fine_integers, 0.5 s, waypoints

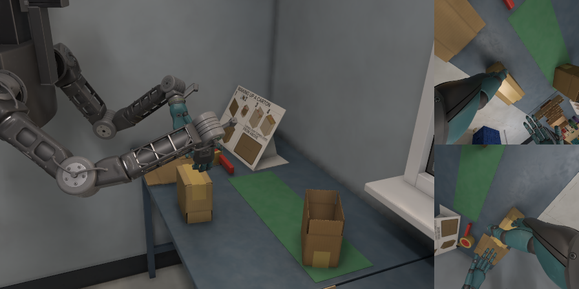R 595 -91 1115, -27 96 -11, 9 -9 -99, 51, tips 74 67 100, 25 131 108, 4 134 118, -15 118 117. L 546 72 1084, 27 -96 -10, -3 -11 99, 30, tips 55 -104 75, 26 -144 97, 4 -153 102, -18 -145 98. Base. Camera 652 -1289 1652, 0 91 -41, 100 1 1
59476,-9118,111462,-16645,-2808,1589,5062,7423,6720,9958,2497,13149,10845,397,13413,11780,-1505,11819,11695,54559,7235,108353,16662,1818,2536,2968,5523,-10389,7473,2637,-14383,9670,422,-15331,10210,-1759,-14485,9784,0,0,0

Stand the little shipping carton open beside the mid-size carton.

59499,-9018,110872,-16625,-2806,1592,3026,5499,10333,7515,2688,14364,9697,394,15350,10198,-1733,14449,9749,54557,7232,107954,16661,1817,2536,2930,5542,-10429,7499,2640,-14347,9706,423,-15331,10209,-1754,-14446,9821,20,-1,2
